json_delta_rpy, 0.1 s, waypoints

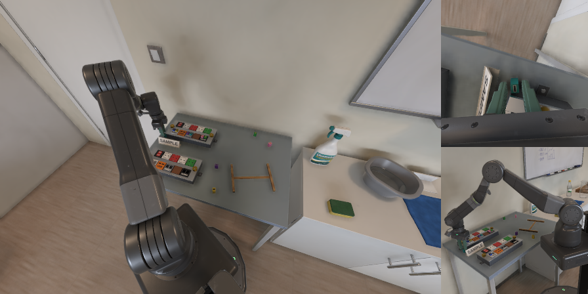R 638 -284 41, 0 0 -100, 78 -63 0, 23. Base. Head -43 50. Camera -111 -54 737, 47 -44 -77, -69 -73 0

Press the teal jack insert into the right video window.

{"arm": {"position": {"x": 0.1, "y": -0.1, "z": -8.0}, "rotation": {"roll": 0.0, "pitch": -0.1, "yaw": 0.0}}, "base": {"forward": 0.8, "left": 0.0, "turn_left": 0.0}, "head": {"pan": 0.8, "tilt": -0.1}}
